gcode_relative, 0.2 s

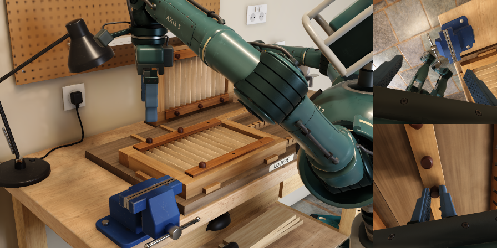R 418 -616 79, 0 0 -100, -91 42 0, 16. L 420 318 347, 0 0 -100, 50 -87 0, 110. Base. Camera 62 1058 621, 33 -87 -36, -93 -36 2

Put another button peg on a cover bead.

T1 G91 G1 X0.0 Y0.0 Z6.5 A0.0 B0.0 C0.0 S0.3
